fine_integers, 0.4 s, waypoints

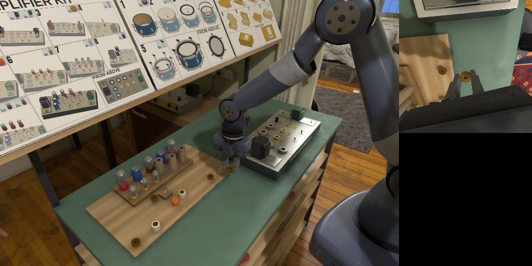R 465 172 93, -1 1 -100, -88 -47 0, 24. Base. Camera -27 611 647, 71 -46 -54, -56 -83 -2
46452,17243,9266,-26904,16180,159,2381,0,0,0

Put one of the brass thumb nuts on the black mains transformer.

42281,5599,12266,-30362,8155,206,1188,39,56,-2
